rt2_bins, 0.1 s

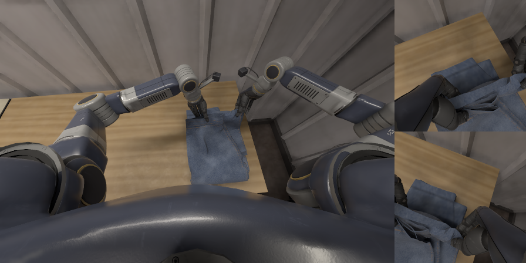R 430 -193 986, -58 27 -77, 80 3 -60, 4, tips 19 33 126, 22 53 126, 4 52 127, -13 47 122, -28 49 110. L 409 -43 979, -52 -38 -76, -79 -12 60, 11, tips 14 -27 125, 22 -53 126, 3 -52 126, -12 -47 121, -28 -88 109. Base. Head 0 66. Camera 94 -1 1523, 41 0 -91, 0 -100 0

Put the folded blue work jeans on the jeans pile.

0 131 128 124 129 130 128 255 128 128 128 128 128 128 128 128 128 128 128 128 128 128 128 131 128 125 128 131 128 254 128 128 128 128 128 128 128 128 128 128 128 128 128 128 128 128 128 128 128 128
